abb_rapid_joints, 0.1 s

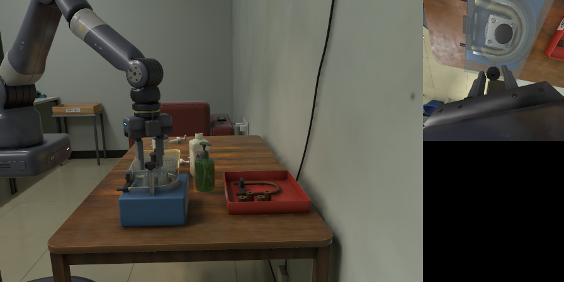R joints 27 48 77 0 55 -146, 513 -233 171, 0 0 -100, 88 48 0, 38. Torso joints 537. Base. Camera 650 -1049 414, 2 97 -23, 100 -3 -2
MoveAbsJ [27.3,48.1,77.0,0.0,54.9,-145.9], vmax, fine, tool0;
g_MoveTo 37.9;
Set_torso [537.0];
Set_base [0.0,0.0,0.0];

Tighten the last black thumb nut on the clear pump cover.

MoveAbsJ [27.3,48.2,76.8,0.0,55.1,-145.9], vmax, fine, tool0;
